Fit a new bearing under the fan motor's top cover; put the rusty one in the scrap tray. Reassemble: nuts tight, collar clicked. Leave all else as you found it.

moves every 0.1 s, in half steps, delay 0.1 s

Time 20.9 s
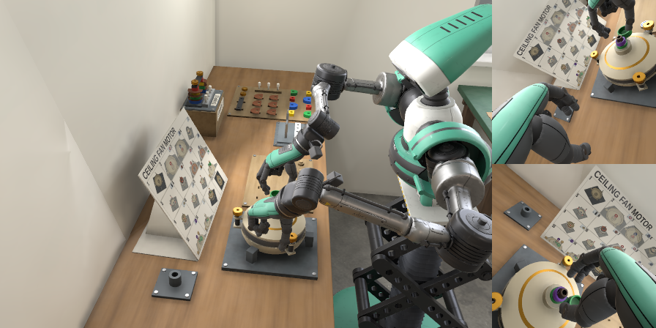C531 R526686523500600500401500512039t515520625i524574626m506573625r490540566l478539560e568640604 L519676459500600500563500422052t515487624i524420625m506420625r490460566l479461560e611650430

hold
hold
R499518502
R500538503
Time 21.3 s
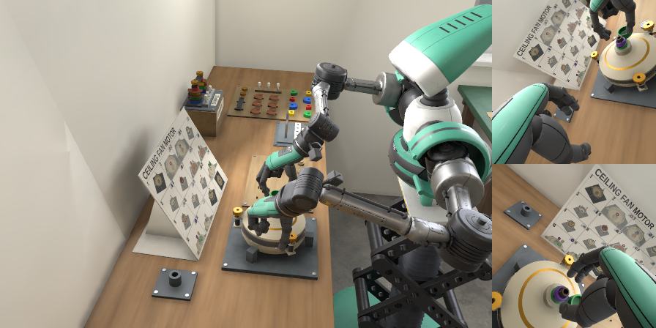C531 R526686523500600499401500512039t515520625i524574626m506573625r490540566l478539560e568639604 L519676459500600500563500422052t515487624i524420625m506420625r490460566l479461560e611650430

R500542503
R499532502
R500518500
hold
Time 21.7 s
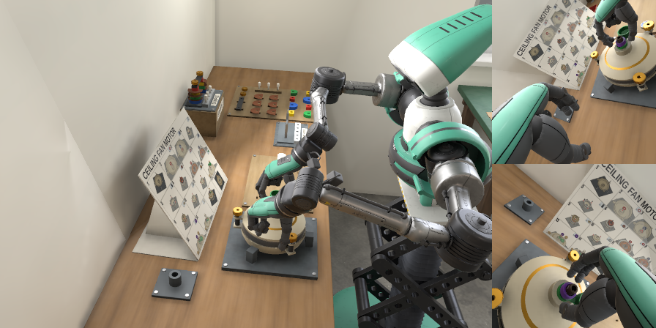C531 R525694523500600499401500512039t515520625i524574626m506573625r490540566l478539560e567643604 L519676459500600500563500422052t515487624i524420625m506420625r490460566l479461560e611650430

R502500501
hold
Rt500504500i499495500m500497500
Rt500506500i499493500m500495500
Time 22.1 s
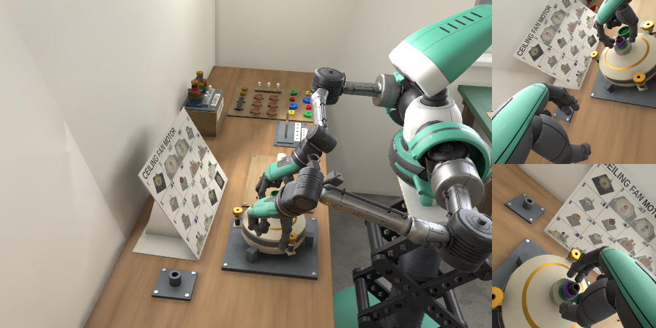C531 R525695523500600499401500512039t515520625i524574626m506573625r490540566l478539560e567643605 L519676459500600500563500422052t515487624i524420625m506420625r490460566l479461560e611650430

Rt500506500i500493500m500495500
Rt500505500i500493499m500495500
Rt500505500i500493499m500495500
Rt500505500i500494500m500495500
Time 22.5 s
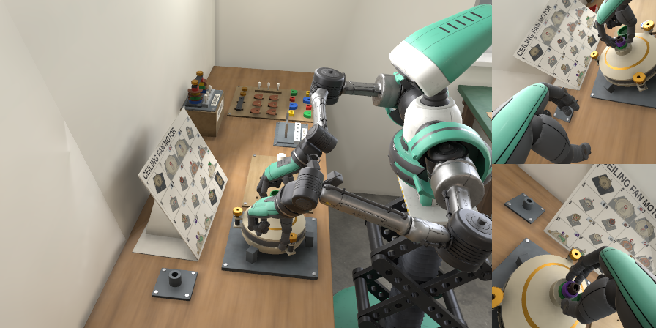C531 R525695523500600499401500512025t515526625i524565626m506568625r490540566l478539560e567643605 L519676459500600500563500422052t515487624i524420625m506420625r490460566l479461560e611650430

Rt500502500i500499500m500495500
Rt500500499m500495500
Rt501508498i499494498m500498499
Rt502520494i498488496m499493496r500500498l501500498
Rt503526492i498486496m499490495r500500497
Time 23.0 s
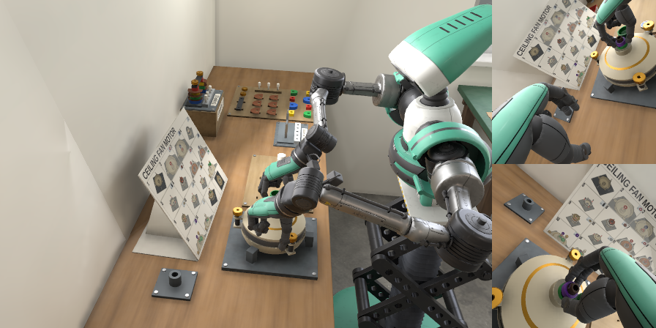C531 R525695523500600499401500512020t515528624i524563626m506563626r490540566l478539560e567643605 L519676459500600500563500422052t515487624i524420625m506420625r490460566l479461560e611650430

Rl501500497
Ri498486496r500500497
Rt503523492r500500497l501500497
Rr500500497
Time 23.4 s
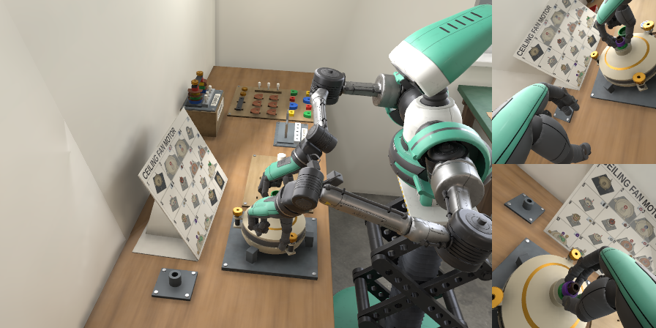C531 R525695523500600499401500512017t515531624i524562626m506563625r490540563l479539557e567643605 L519676459500600500563500422052t515487624i524420625m506420625r490460566l479461560e611650430

hold
Ri497486495r500500497l500500498
hold
R500494500
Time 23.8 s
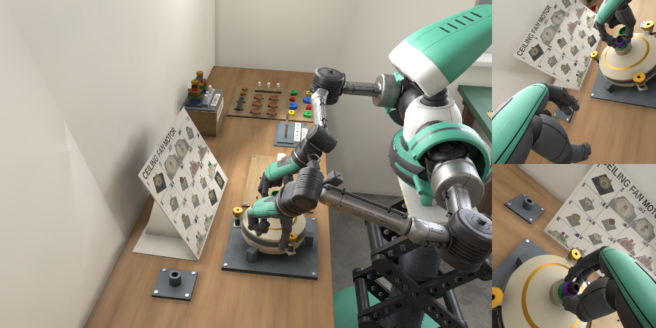C531 R525695523500600499401500512017t514530624i524562626m506563625r491540559l479539554e567643605 L519676459500600500563500422052t515487624i524420625m506420625r490460566l479461560e611650430

R500488500r499501498l500501498
R500482500t503525491i497485495m500489495
R501478498t504528489i497484494m500488494
Rt504531487i497482493m500487494r500502499l500501499
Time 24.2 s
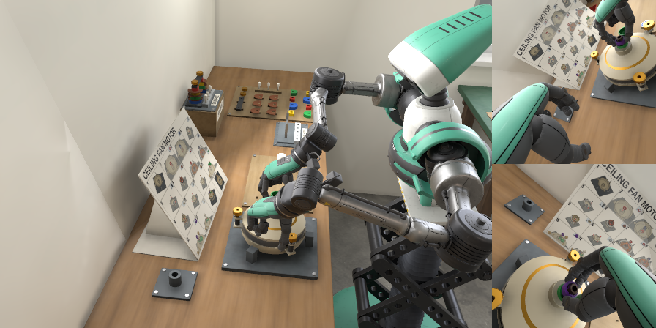C531 R525693523500600499401500512017t514530624i524562626m506562625r490541557l479540552e567643605 L519676459500600500563500422052t515487624i524420625m506420625r490460566l479461560e611650430

Rt504524492i498486495m500491497
R500500500t503523492
Rl500501500
R500498500t503522492m499492496r500501500
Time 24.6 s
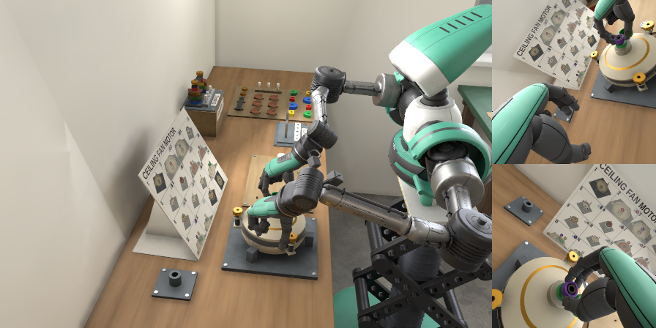C531 R525692523500600499401500512017t514530624i524562626m507562625r490542556l478541551e567642605 L519676459500600500563500422052t515487624i524420625m506420625r490460566l479461560e611650430

R502490501t503520494i498487496m499493497
R502480501t503518494i498488496
R500470503t503517494m500494497
R500464513t503517495i498489496m500494498
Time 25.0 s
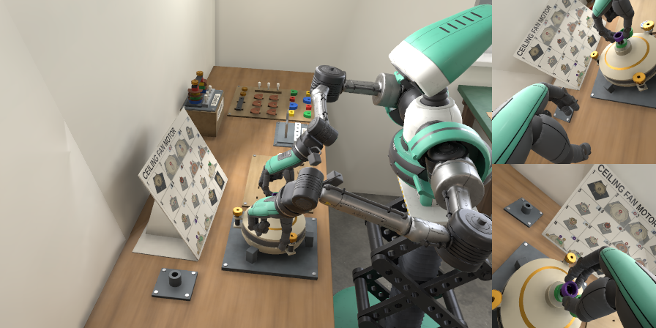C531 R525689523500600499401500512017t514530624i524562626m506562625r490543556l478542551e568641605 L519676459500600500563500422052t515487624i524420625m506420625r490460566l479461560e611650430

R500476544t503516495m500495498e501482540
R499494575
R500512594501500498500
R502524601
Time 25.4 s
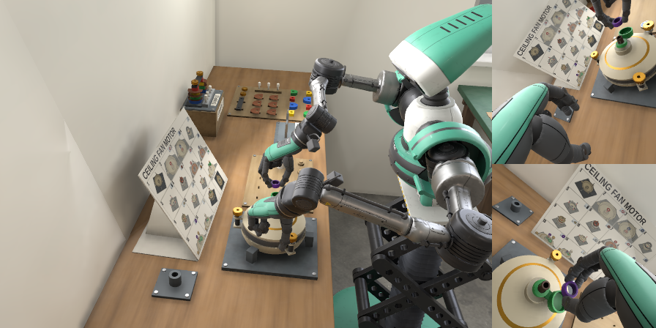C531 R525686535500600499401500512017t515530624i525562626m506562625r490543556l478542551e568638613 L519676459500600500563500422052t515487624i524420625m506420625r490460566l479461560e611650430

R500528602t503518494i497488496m500494497e516514597
R499530601t503520493i497487496m500493497e524510596
R500530599t502515496i498490497m500496499e529512590
R500528599e536514591
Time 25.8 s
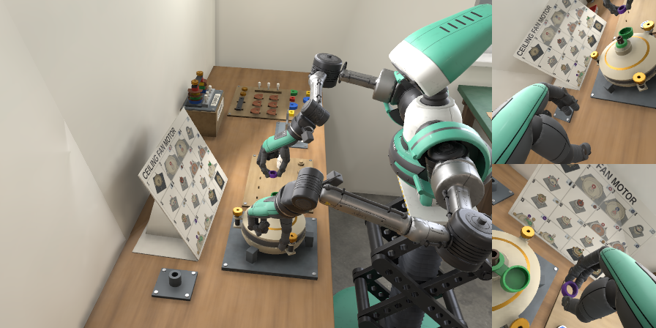C531 R525692557500600500401500512017t515530624i524563626m506562624r490543556l478542551e571641634 L519676459500600500563500422052t515487624i524420625m506420625r490460566l479461560e611650430

R500530602500498500500e545514590
R499530601
R499530601
R500530599
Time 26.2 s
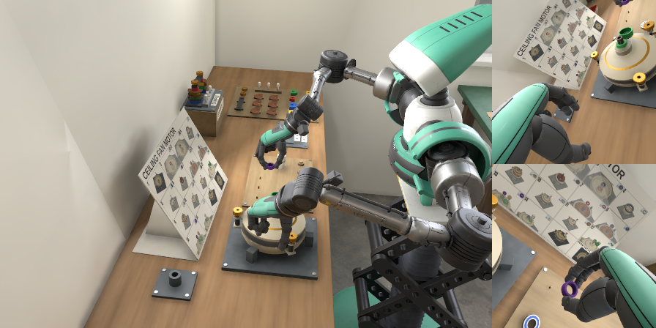C531 R525699578500600499401500511018t515530624i524563626m506562625r490543556l478542551e580645653 L519676459500600500563500422052t515487624i524420625m506420625r490460566l479461560e611650430

R499528601
R499532601t502517495i498488496m500494498e566510561
R500540597t501515496i498489497m500495498
R500550584
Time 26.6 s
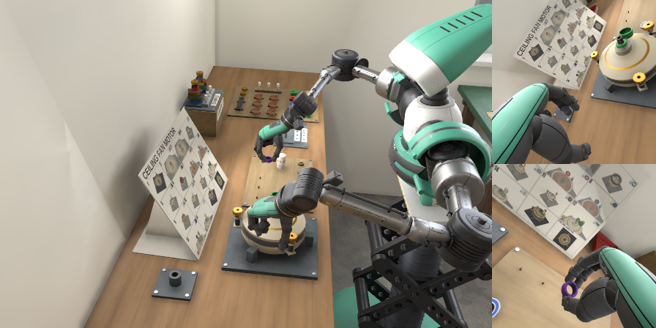C531 R525706600500600500401500511017t515530624i524563626m506562625r490543556l478542551e593648668 L519676459500600500563500422052t515487624i524420625m506420625r490460566l479461560e611650430

R501570558t502518494i498488496m500494497
R500582531t503520493i498487495
R499574510t503521493m500493497
R499554502t502515496i498490497m500496499e492516494
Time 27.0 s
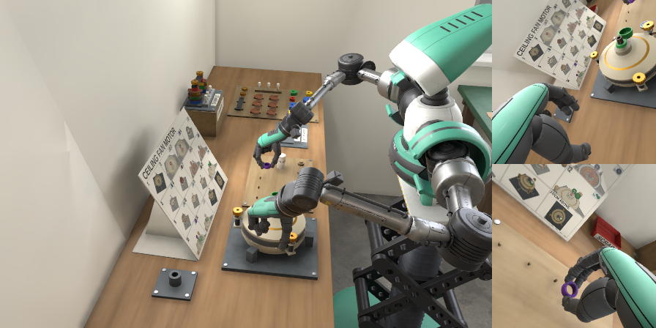C531 R525721611501600500401501511017t515530624i525562626m507562625r490543556l478542551e602654674 L519676459500600500563500422052t515487624i524420625m506420625r490460566l479461560e611650430

R501530498e494504498
hold
Rm499495498
hold
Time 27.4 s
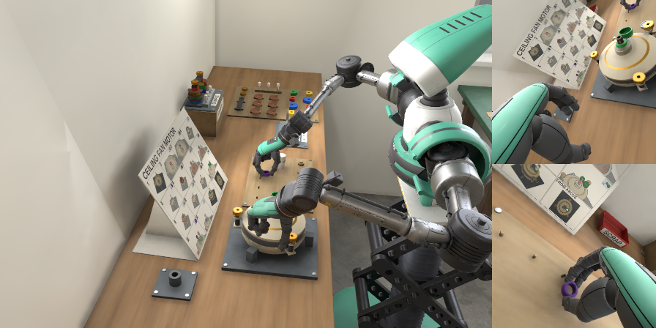C531 R525727611500600500401500511017t514530624i524562626m507562625r490543556l478542551e601656674 L519676459500600500563500422052t515487624i524420625m506420625r490460566l479461560e611650430

hold
R500502500
R500506500
R500508500
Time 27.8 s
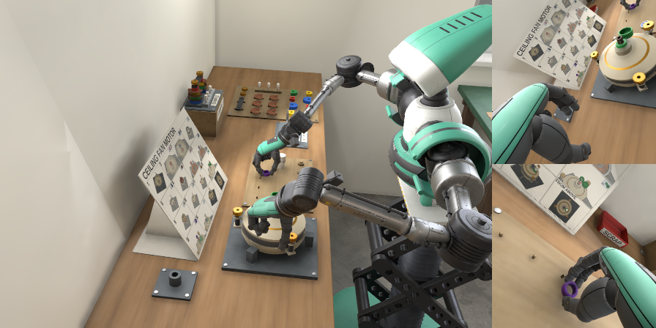C531 R525727611500600500401500511017t514530624i524562626m506562625r490543556l478542551e601656674 L519676459500600500563500422052t515487624i524420625m506420625r490460566l479461560e611650430

R500508500
R500508500
R500508500
R500500500t503518494i498489496m500495498
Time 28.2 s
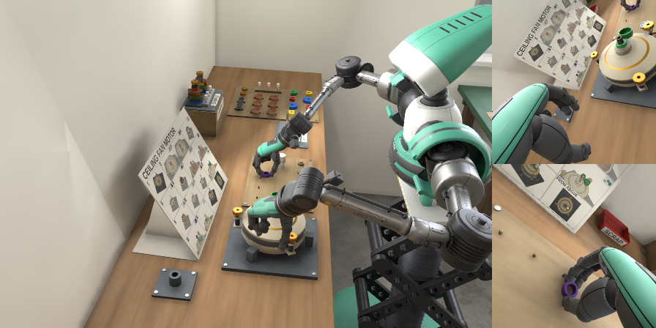C531 R525728611500600500401500511017t514530625i524562626m506562625r490543556l478542551e600657673 L519676459500600500563500422052t515487624i524420625m506420625r490460566l479461560e611650430

Rt503520494i498488496m500494498
hold
Rt503519494
hold
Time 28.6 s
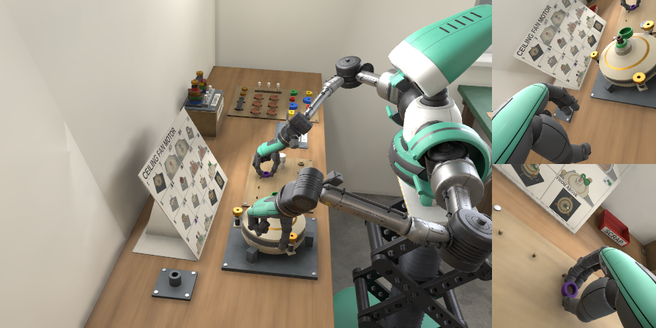C531 R525728611500600500401500511017t514530624i524562626m506562625r490543556l478542551e601657674 L519676459500600500563500422052t515487624i524420625m506420625r490460566l479461560e611650430

hold
Rt503515496i498490497m500495498
Rt501506499i499496499m500498499
Rt500499500i500501500m500501500
Rt500499500
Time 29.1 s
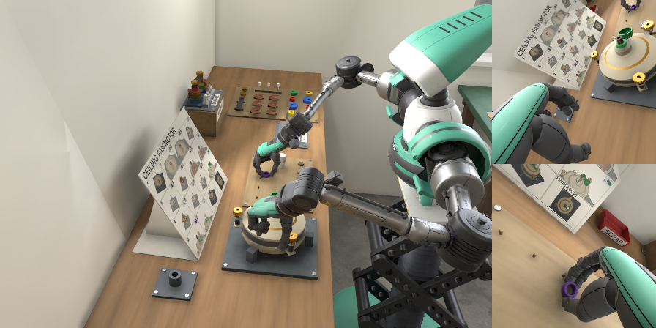C531 R525728611500600500401500511018t515529625i524562626m506562625r490543556l478542551e601657673 L519676459500600500563500422052t515487624i524420625m506420625r490460566l479461560e611650430

Rt500499500i500502500m500502500
Rt500499500i500503500m500503500
Rt500496499i500507500m500505500r500500501l500500501
Rt501490499i500514499m500510500r500498503l501498503
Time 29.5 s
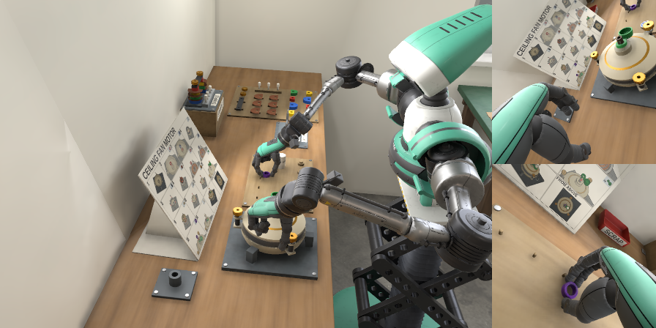C531 R525728611500600500401500511023t514527625i524564626m506565625r490543556l478542551e601657673 L519676459500600500563500422052t515487624i524420625m506420625r490460566l479461560e611650430

Rt501485499i500520499m500514500r500497504l501497504
Ri499520498m500514500r500498507l500499504
Rt500493500i500508500l500499503
Ri500499500r500500504
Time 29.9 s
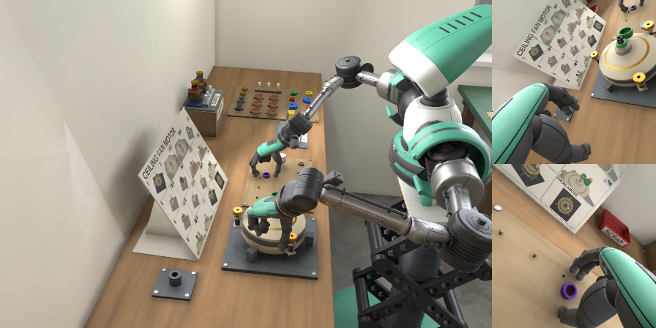C531 R525728611500600500401500511055t515513624i523586624m506580625r490540562l478540555e600657673 L519676459500600500563500422052t515487624i524420625m506420625r490460566l479461560e611650430

Ri500496501r500500502l500500502
Rr500500502l500500502
hold
Ri500499500l501500502
R500496500
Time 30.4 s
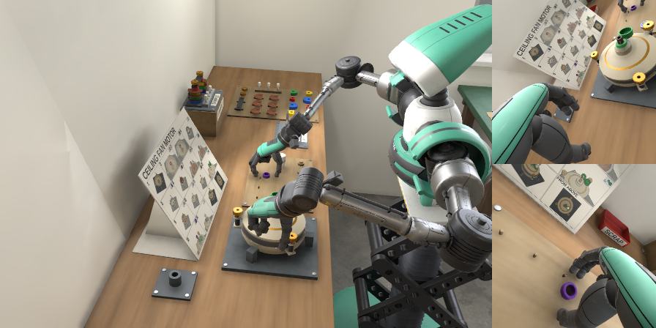C531 R525728611500600500401500511057t515511624i524583625m506582625r490540566l478539558e600657673 L519676459500600500563500422052t515487624i524420625m506420625r490460566l479461560e611650430

R500476500
R500452500
R502428494
R501412483
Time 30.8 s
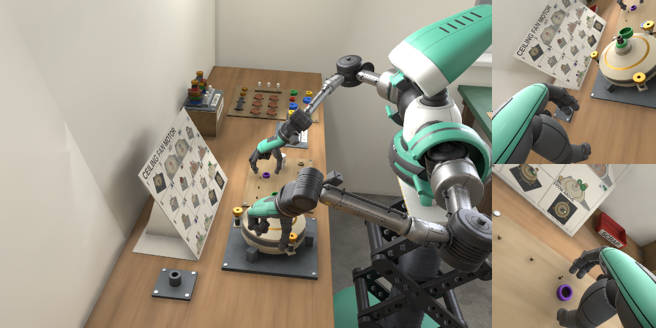C531 R525723611500600500401500511056t515511624i524582625m506582625r490540566l479539560e601655674 L519676459500600500563500422052t515487624i524420625m506420625r490460566l479461560e611650430

R501418459e478468486
R503432432e456470471
R502450413e442476457
R502462405e436482446
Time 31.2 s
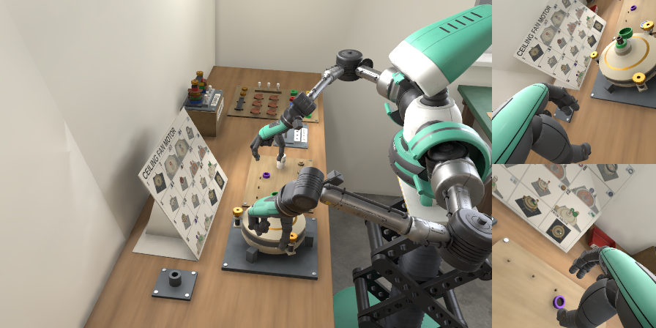C531 R525706603500600500401500511056t515511624i524582625m506582625r490540566l479539560e597649671 L519676459500600500563500422052t515487624i524420625m506420625r490460566l479461560e611650430

R501466402e435482438
R503468400e437484432
R501466402e442480426
R501468402
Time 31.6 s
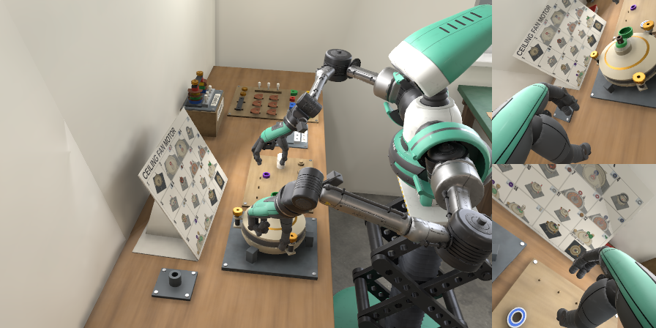C531 R526699582500600500401500511056t515511624i524582625m506582625r490540566l479539560e583645658 L519676459500600500563500422052t515487624i524420625m506420625r490460566l479461560e611650430

R503468400
R503468400
R501468402e465480411
R503468403502498501500
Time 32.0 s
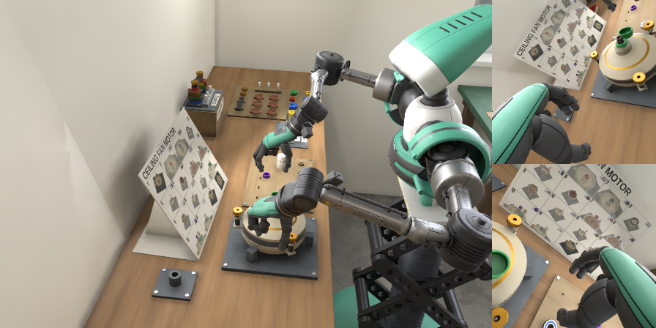C531 R526692560500600500401500511056t515511624i524582625m506582625r490540566l479539560e573642640 L519676459500600500563500422052t515487624i524420625m506420625r490460566l479461560e611650430

R504470405
R503474409
R503492432
R501506459
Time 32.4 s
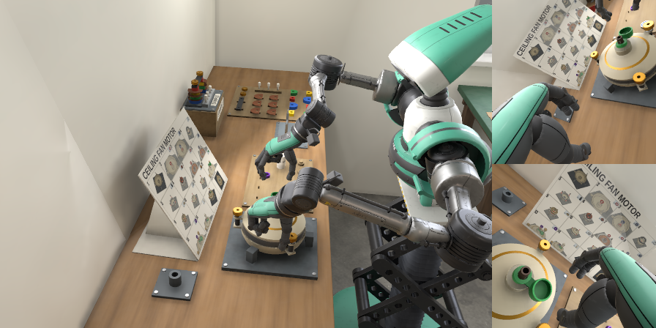C531 R526686540500600501401500510056t515511624i524582625m506582625r490540566l479539560e568639620 L519676459500600500563500422052t515487624i524420625m506420625r490460566l479461560e611650430

R500510482
hold
hold
hold
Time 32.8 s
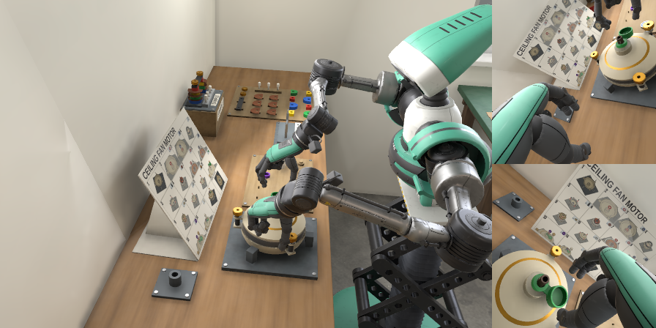C531 R526687534500600501401500510056t515511624i524582625m506582625r490540566l479539560e568639615 L519676459500600500563500422052t515487624i524420625m506420625r490460566l479461560e611650430

R502512501490506502500e499506510
R503526503482512503500e499514520
R505534504480514502500
R505536504483512501500
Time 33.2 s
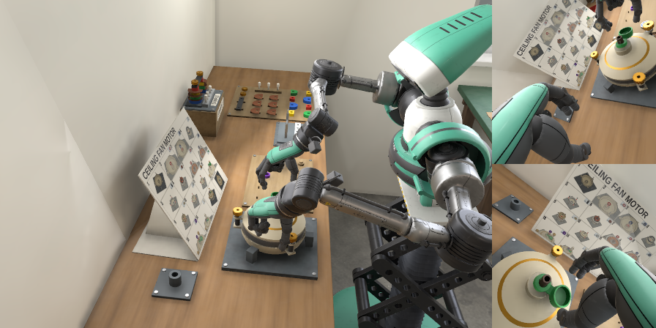C531 R527689534498600494401499515056t515511624i524582625m506582625r490540566l479539560e567641617 L519676459500600500563500422052t515487624i524420625m506420625r490460566l479461560e611650430

R502532501490506502500
R503528500
R503516500
hold
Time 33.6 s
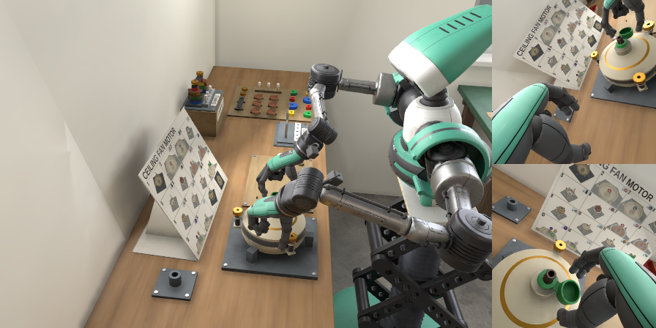C531 R527697534497599486402500520056t515511624i524582625m506582625r490540566l479539560e567646620 L519676459500600500563500422052t515487624i524420625m506420625r490460566l479461560e611650430

hold
Rt500503500i500497500m500497500
Rt500505500i500495500m500495500
Rt500505500i500495500
Rt500505500i500495500m500495500
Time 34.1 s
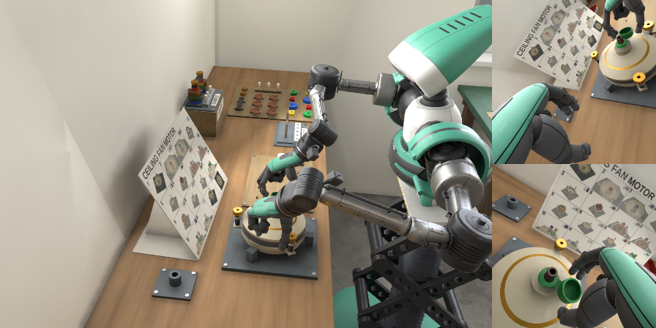C531 R527697534497599487402500520050t515514624i524579625m506579625r490540566l479539560e567646620 L519676459500600500563500422052t515487624i524420625m506420625r490460566l479461560e611650430

Rt500504500i500495500m500495500
Rt500504500i500495500m500495500
Rt500503500i500496500m500495500
Rt500504500i500496500m500496500
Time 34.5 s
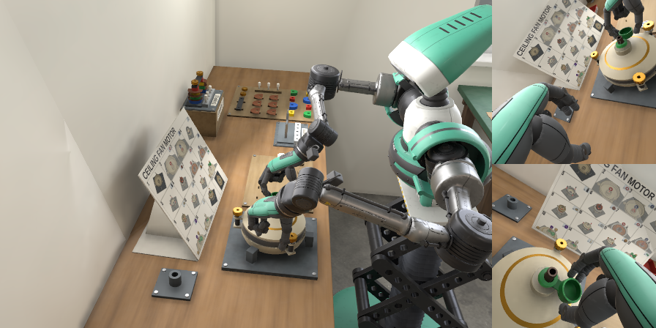C531 R527697534497599487402500520039t515519624i524572625m506573625r490540566l479539560e567646620 L519676459500600500563500422052t515487624i524420625m506420625r490460566l479461560e611650430

Ri500496500m500495500
Rt500504500i500496500m500495500
Rt500499500i500501500m501500500
Rt500507499i500498500m500498499r500500499l500500499
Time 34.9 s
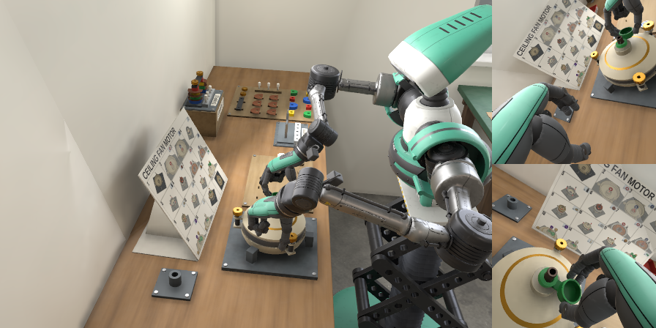C531 R527697534497599487402500520034t515520624i524569625m506569626r490540566l479539560e567646620 L519676459500600500563500422052t515487624i524420625m506420625r490460566l479461560e611650430

Rt501515497i499494499m500495498r500500497l500500497
Rt501519496i499491498m499491497
Rr500500497l501500497
R500496497507500498500t501515497r500500497l501501498
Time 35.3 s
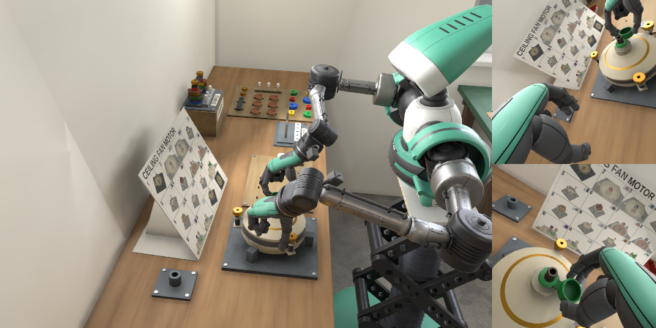C531 R527697534497599487402500520031t515523624i524569625m506569625r490540563l479539557e567646620 L519676459500600500563500422052t515487624i524420625m506420625r490460566l479461560e611650430

R500492497515500497500t501512498i499493499m500492498l501501498
R498488496518500497500r500500497l500500498
R501486496517500496500m500493498l500500498
R501480498510502498500t501514497i499494498r500500497l500500498
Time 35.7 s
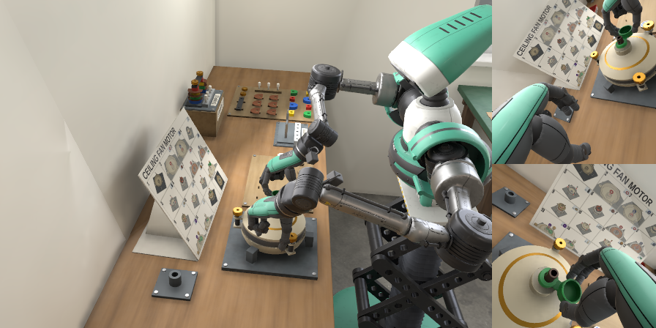C531 R527695533499600497402500520032t515522624i524568626m506568625r491540560l479540554e567644615 L519676459500600500563500422052t515487624i524420625m506420625r490460566l479461560e611650430

R500474500
R500470500r499501498l500501498
R502466501e503480497
R500456503e504474501
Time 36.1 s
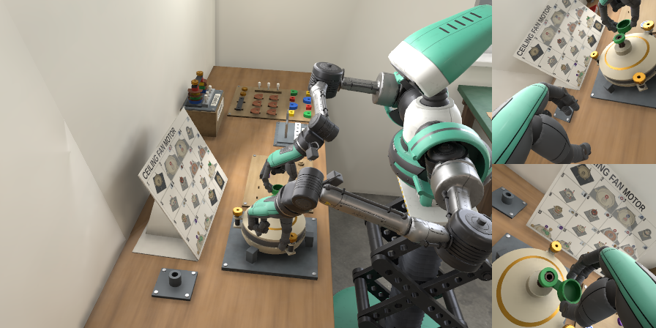C531 R527690533500600500402500521032t515522624i523568625m506568625r490541557l479541552e567641612 L519676459500600500563500422052t515487624i524420625m506420625r490460566l479461560e611650430

R499448510t500514497r500501499l500501499e505474507
R505454538e506480536
R510466569e508486565
R512486591501498498500t501515497r500502499e513496587
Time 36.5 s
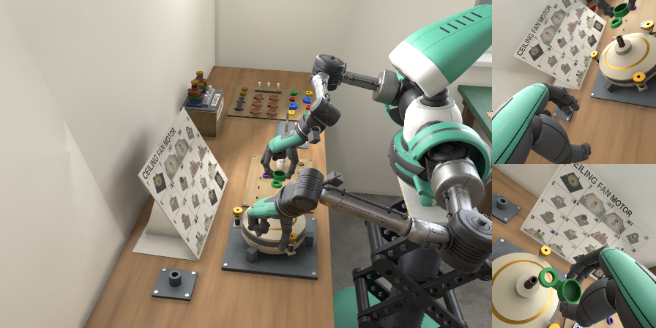C531 R528680539500600500402500521031t515522624i523568625m506568625r490541556l478542551e568636616 L519676459500600500563500422052t515487624i524420625m506420625r490460566l479461560e611650430

R513506600501496498500t501517496i499493498m500492497e520506598
R514516601500496500500t501519496i499492498m500491497e527512598
R514516601500496500500t501519495e536514601
R514516601501496498500t501516496i499493498m500492497e544516600
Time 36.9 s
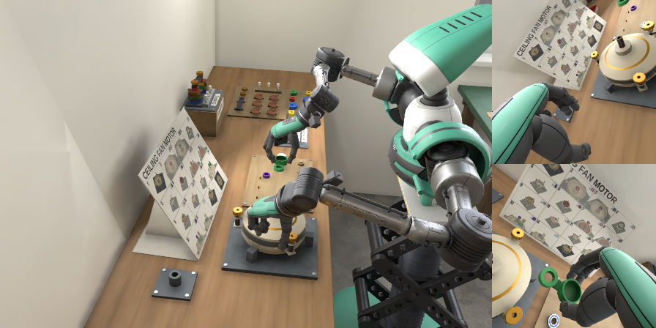C531 R531681560499600499402499518031t515522624i523568625m506568625r490543556l478542551e572637636 L519676459500600500563500422052t515487624i524420625m506420625r490460566l479461560e611650430

R513516602501496498500t500513497i500494499m500493498e552516593
R512514601500496500500
R514518601501494498500t500514497i499494499
R513522600501494498500
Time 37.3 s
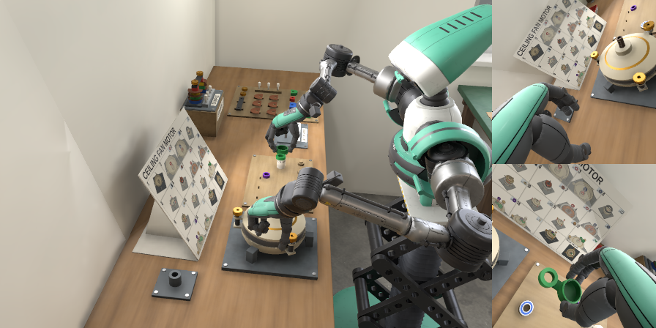C531 R534685582500600499401500515031t515522624i524568625m506569626r490543556l478542551e583641657 L519676459500600500563500422052t515487624i524420625m506420625r490460566l479461560e611650430

R511528593500496500500t501515497i499493498m500492497
R510554569500496500500t501517496i499492498m500491497e563524550
R507580542t501519496i499491498e538528527
R503596518i499492498m500490496e514534509
